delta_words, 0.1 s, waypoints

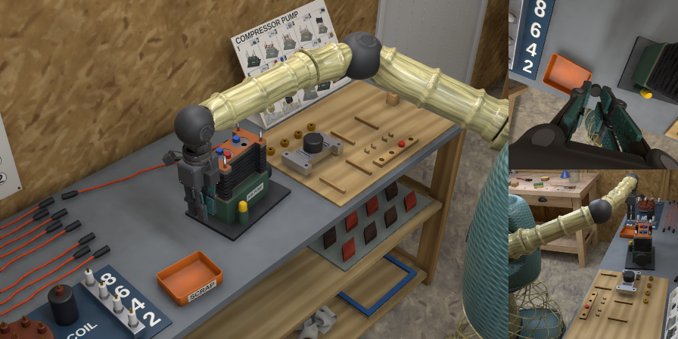R -132 1019 1160, 1 100 1, 62 -1 78, 18. Camera 1197, -1 62 79, 100 1 0

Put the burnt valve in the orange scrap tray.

R left 6 down 24 near 19 tipaway 0 close 18
